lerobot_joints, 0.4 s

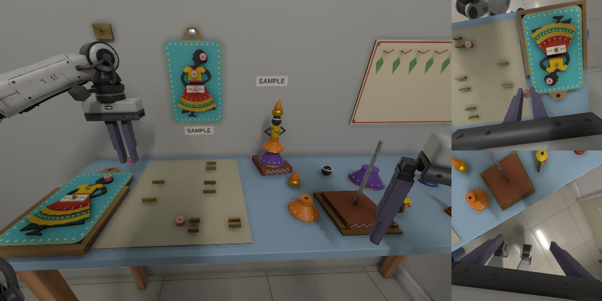R joints 118 26 -92 90 -64 100 -114, 440 -95 95, 0 0 -100, 0 -100 0, 128. L joints 5 104 16 89 -76 110 -140, 346 548 89, 2 0 -100, -61 79 -1, 20. Torso joints 118. Base. Head 36 26. Camera 144 54 334, 73 53 -44, 59 -81 0
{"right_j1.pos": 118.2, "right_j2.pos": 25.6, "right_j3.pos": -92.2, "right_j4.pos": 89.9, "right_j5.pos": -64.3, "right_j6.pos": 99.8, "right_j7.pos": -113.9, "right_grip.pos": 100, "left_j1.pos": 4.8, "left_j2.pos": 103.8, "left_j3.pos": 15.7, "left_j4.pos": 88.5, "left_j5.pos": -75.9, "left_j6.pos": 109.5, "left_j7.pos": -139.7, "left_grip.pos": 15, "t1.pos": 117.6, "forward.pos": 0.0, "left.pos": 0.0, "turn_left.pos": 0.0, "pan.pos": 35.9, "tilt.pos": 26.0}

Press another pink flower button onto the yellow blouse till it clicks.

{"right_j1.pos": 118.2, "right_j2.pos": 25.6, "right_j3.pos": -92.2, "right_j4.pos": 89.9, "right_j5.pos": -64.3, "right_j6.pos": 99.7, "right_j7.pos": -113.8, "right_grip.pos": 100, "left_j1.pos": 34.3, "left_j2.pos": 101.4, "left_j3.pos": -9.2, "left_j4.pos": 92.1, "left_j5.pos": -79.0, "left_j6.pos": 114.8, "left_j7.pos": -142.0, "left_grip.pos": 0, "t1.pos": 117.6, "forward.pos": 0.0, "left.pos": 0.0, "turn_left.pos": 0.0, "pan.pos": 35.9, "tilt.pos": 26.0}
